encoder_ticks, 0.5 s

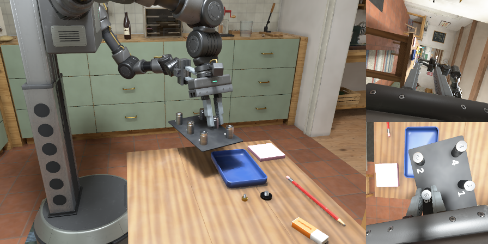R joints 114 66 -133 95 -71 -12 11, 469 -617 97, 10 -32 -94, -96 -26 -1, 19. L joints 25 3 -37 88 -39 -2 -67, 516 -154 108, 27 -96 0, -1 0 100, 30. Torso joints 733. Camera 248 -1312 396, 17 91 -38, 98 -19 0
3341,2803,534,3127,1236,1916,2178,19,2336,2081,1624,3046,1607,2026,1290,30,733

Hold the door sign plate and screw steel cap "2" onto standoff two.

3350,2965,570,3027,1237,1881,1931,0,2336,2082,1625,3047,1607,2026,1291,30,733
